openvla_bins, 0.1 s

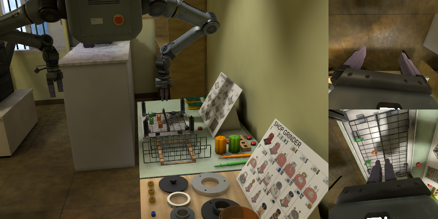R 2 -65 1892, 4 94 34, 99 -7 8, 14. L -607 -96 1796, 5 94 34, 10 -34 94, 94. Base. Camera 742, -4 -94 -34

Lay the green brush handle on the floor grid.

128 128 128 128 128 128 37 128 128 128 128 128 128 255 128 128 122
